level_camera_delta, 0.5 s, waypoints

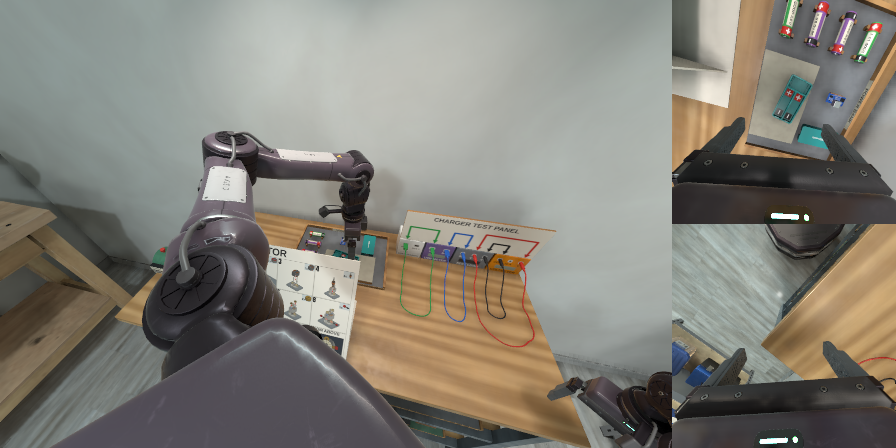R 517 624 63, 0 100 0, -57 0 82, 110. L 49 575 517, 0 100 0, 4 0 100, 110. Base. Head 55 43. Camera 706, 0 68 73, 100 0 0

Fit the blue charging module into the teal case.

R500500500500500500500 L420497565501527500500 B500500500 E499500
